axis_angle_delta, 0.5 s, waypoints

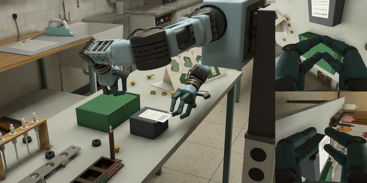R 204 119 85, 3 90 -44, 2 44 90, 13, tips 19 -15 130, 19 14 129, -19 13 129, -19 -13 129. L 369 267 204, 0 -60 -80, 0 80 -60, 0, tips 19 6 130, 19 -7 130, -19 -4 130, -19 9 130. Base. Camera -335 1255 662, 50 -79 -36, -85 -52 -4

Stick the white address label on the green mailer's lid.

right position: 0.2 1.3 -0.8; rotation: 1.00 -0.06 -0.07 0.4; gripper: 2.4; thumb: 0.0 -0.5 0.1; index: 0.0 0.6 0.2; middle: 0.0 0.7 0.2; ring: 0.0 -0.8 0.3
left position: 0.0 0.1 0.1; rotation: -0.94 -0.33 0.06 0.2; gripper: 0.0; thumb: 0.0 -0.4 -0.1; index: 0.0 0.4 -0.1; middle: 0.0 0.4 -0.1; ring: 0.0 -0.4 -0.1
base: 0.1 0.0 0.0
